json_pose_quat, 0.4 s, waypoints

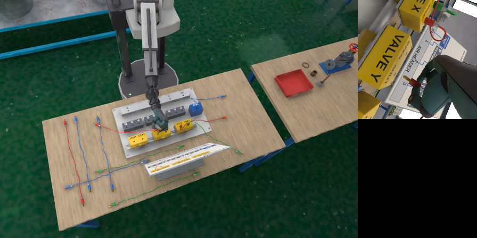R 840 -190 979, 72 -61 -34, 63 77 -6, 0, tips 19 36 104, 19 58 104, 7 32 72, -8 30 65, -17 30 58. Base. Camera 1344 -370 2276, -38 23 -90, 35 93 9
{"arm": {"position": [0.840, -0.190, 0.979], "rotation": [0.534, 0.259, 0.775, -0.214], "gripper": 0.000, "thumb": [0.019, 0.036, 0.104], "index": [0.019, 0.058, 0.104], "middle": [0.007, 0.032, 0.072], "ring": [-0.008, 0.030, 0.065], "little": [-0.017, 0.030, 0.058]}, "base": [0.000, 0.000, 0.000]}

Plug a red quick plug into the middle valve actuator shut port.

{"arm": {"position": [0.841, -0.195, 0.964], "rotation": [0.527, 0.246, 0.779, -0.232], "thumb": [0.019, 0.039, 0.101], "index": [0.019, 0.054, 0.102], "middle": [0.007, 0.032, 0.071], "ring": [-0.009, 0.029, 0.063], "little": [-0.016, 0.031, 0.058]}}
